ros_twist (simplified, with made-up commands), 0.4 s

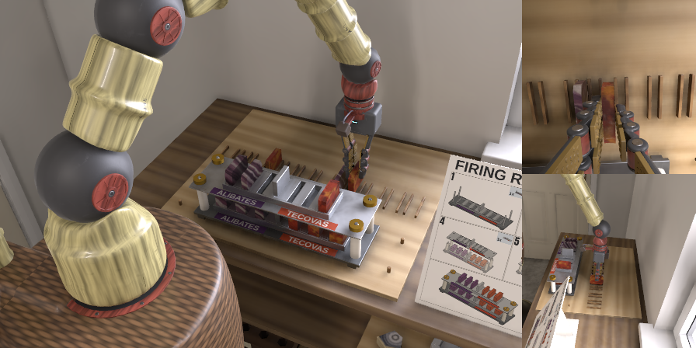R 639 -190 82, 0 0 -100, -4 -100 0, 13. Base. Camera -388 -516 956, 67 38 -63, 44 -90 -8

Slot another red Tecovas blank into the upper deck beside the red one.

twist: {linear: {x: -0.054, y: 0.015, z: 0.204}, angular: {x: 0.00, y: -0.01, z: 0.00}}
gripper: {position: 0.000}
cmd_vel: {linear: {x: 0.000, y: 0.000}, angular: {z: 0.000}}
